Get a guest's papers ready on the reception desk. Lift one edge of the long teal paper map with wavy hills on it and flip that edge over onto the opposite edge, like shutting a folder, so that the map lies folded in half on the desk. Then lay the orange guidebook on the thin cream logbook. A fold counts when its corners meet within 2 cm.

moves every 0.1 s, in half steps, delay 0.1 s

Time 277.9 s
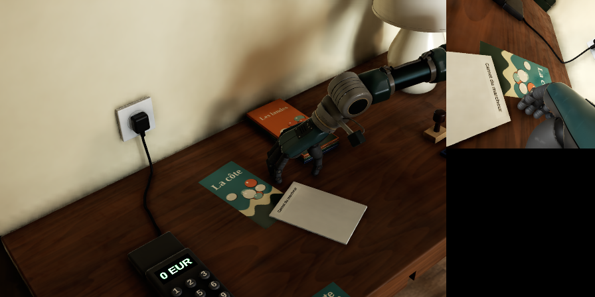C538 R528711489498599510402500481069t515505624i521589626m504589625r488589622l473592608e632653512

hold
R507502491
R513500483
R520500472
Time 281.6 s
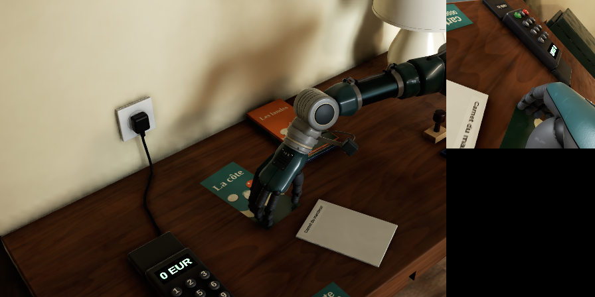C538 R517710461497600503427500432069t515505624i521589626m504589625r488589622l473592608e612656503

hold
R502504498
R504508498502498500500
R504512498
R502510498
R502498498
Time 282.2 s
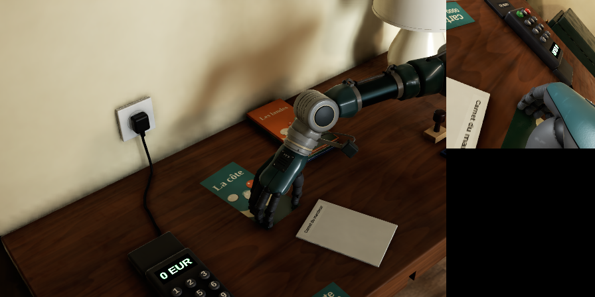C538 R517711461497600504428500431069t515505624i521589626m504589625r488589622l473592608e612657503

hold
hold
hold
hold
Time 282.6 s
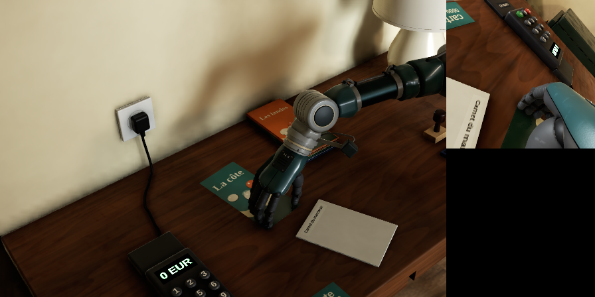C538 R517711461497600504428500431069t515505624i521589626m504589625r488589622l473592608e612657503

hold
R502500498i500499500
R502502498
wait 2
Rt502516500i500501500m500488500r500486500l497497501
Rt503524500i500493500m500490501r499487501l496490503
Ri500485500m500490501r499488500l496490503
Rm500490501r500489500l499491502
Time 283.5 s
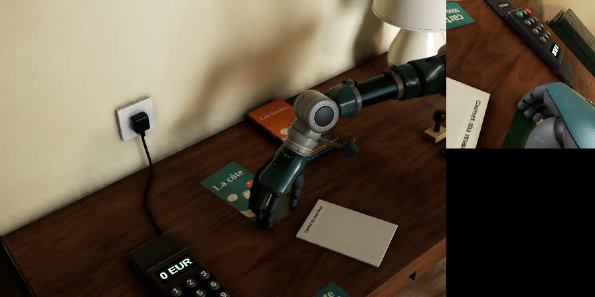C538 R517711461497600504428500431054t517516625i521589625m504581626r487580622l470588610e612657503

Rt501513499m500490500r501489499
Rt500505500i500495500m500489499l500498500
R504504500t500501500i500495499m500489498r500495500l500498500
Rt500497500i500494499m500491498l501498500
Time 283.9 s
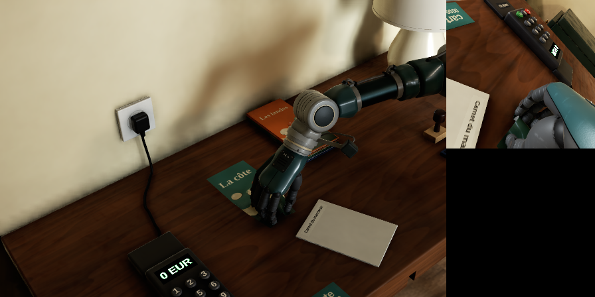C538 R517711461497600504428500431025t518532624i521575626m504569626r488567621l469579612e612657503

Rt500497500m500496499l501497500
Rt499495501i500495500m500500501
Rt498492501i500494499m500502501l501497500
Rt497491501i500492498
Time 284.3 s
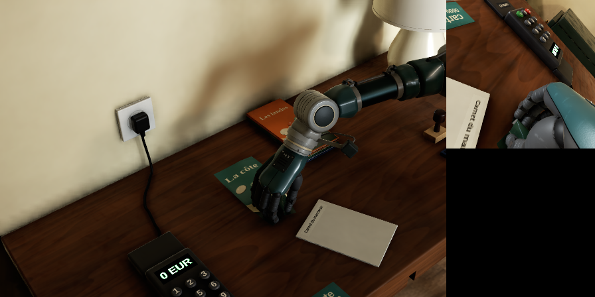C538 R517711461497600504428500431021t518531624i521570625m504563625r487565622l470576612e612657503

Rt497490501i500493498l501498499
Rt497494501l501498499
Rt497499501l501498499
Rt498504501l501496499
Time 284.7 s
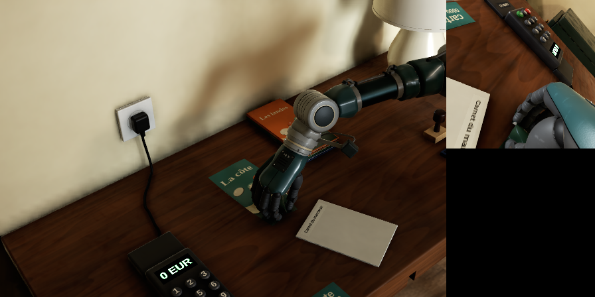C538 R517711461497600504428500431024t516524625i521561623m504565625r487565622l471573611e612657503

Rt499509500l501496499
R496504504t499513498l501496499
R491504513t499515496
R478504530498502500500
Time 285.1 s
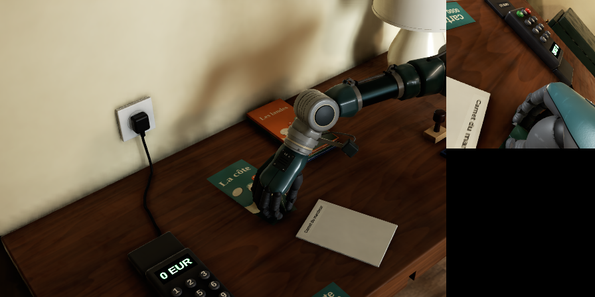C538 R517711462497600504428501431016t515532625i521561623m504565625r487565622l472568609e612657502

R465502547t500503497
R458502559500502500500t502494501
R456502559t503490502
R458502559502502500500
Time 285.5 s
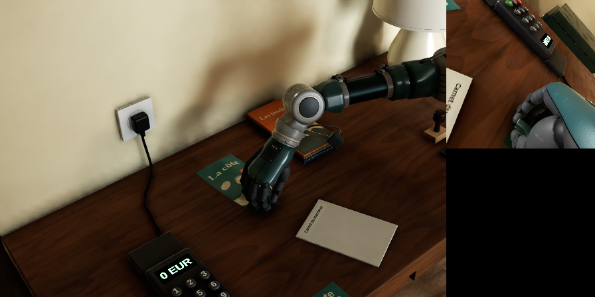C538 R510712470497600503427500432010t515537622i521561623m504564625r487565622l472568609e608658500

R456502561t501491502
R460502557502502500500t498489502
R467504547500502500500t496488503
R478504532t495489502
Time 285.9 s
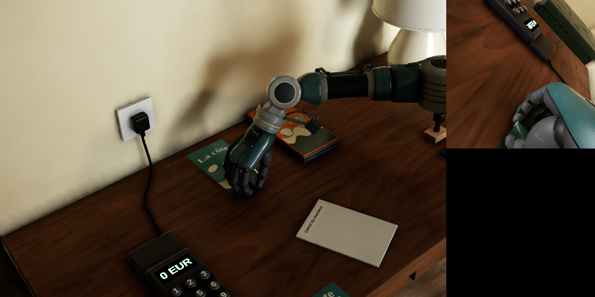C538 R501711483498600503426500433021t519527625i521561623m504565625r487565622l472568609e598659491

R488506521t494494502
R495506512t495500500
Rt495508498
Rt497514495
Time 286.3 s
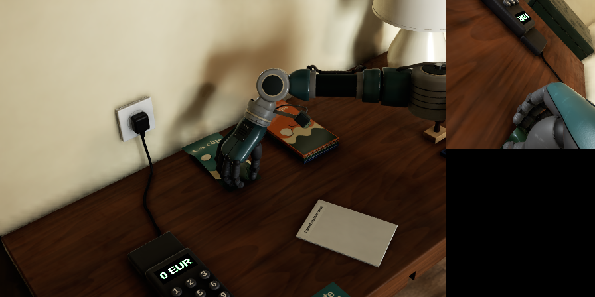C538 R498711487498600503426501433026t516522626i521561623m504565625r487565622l472568609e595659488

Rt498518493
Rt500518492
R504502496t502505498
Rt503493503m500503501
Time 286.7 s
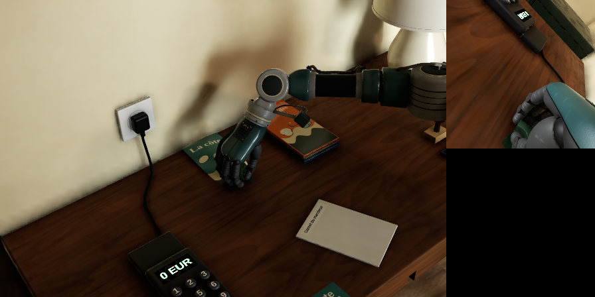C538 R498711487497600503426500433008t514539620i521561623m504563624r487565622l472568609e595659488

Rt503488505m500504502
Rt503490504m500505503
R506502494500498500500m501506503
R507502491500496500500t500492503m501507503
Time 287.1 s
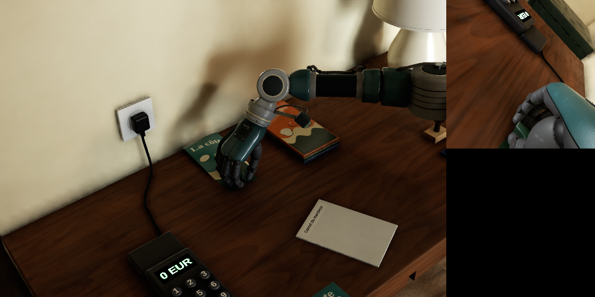C538 R498711487497600503426500433015t517532623i521561623m504564625r487565622l472568609e595659488

R509504489500494500500t499492503
R511504491502490500500t499491503m500505502
R514506495502486500500t499493502m499501500
R514506499500486498500t500496500m498497498
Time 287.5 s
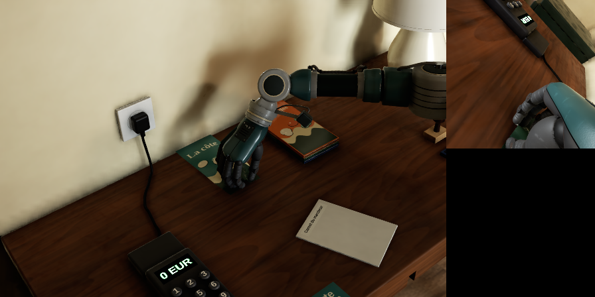C538 R499711486496600504429500430023t515527626i521561623m505569627r487565622l472568609e596659489

R514508499500488498500t501499498m498494497
R510508499500492500500t503501496
R508506499500496500500t504502495
Rt504503496
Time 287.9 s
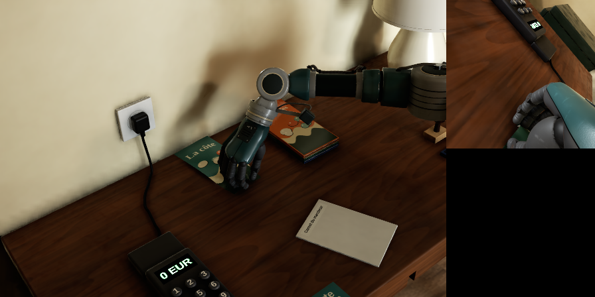C538 R500711486496600504435500424019t514528623i521561623m502564624r487565622l472568609e595660488

Rt503503499
Rt501500503
R504500498
Rt500498503
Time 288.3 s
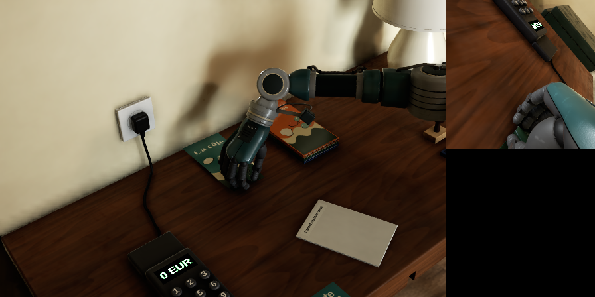C538 R500711486496600503435500424017t518530622i521561623m502563624r487565622l472568609e595660488

Rt499497503
Rt498494503
Rt496492503
Rt496490502
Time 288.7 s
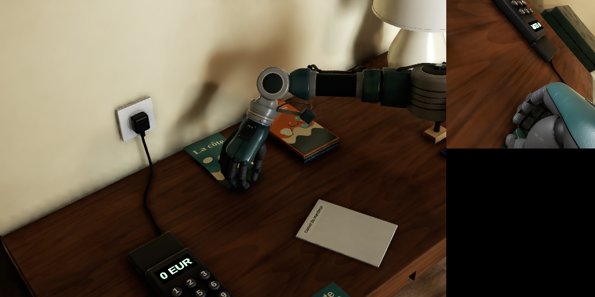C538 R500711486496600503435500424017t518530625i521561623m502563624r487565622l472568609e595659488

R504506500t495489501
R504498502t495489500
R504486502t496491498
R506468496500508500500t498497497e509484513
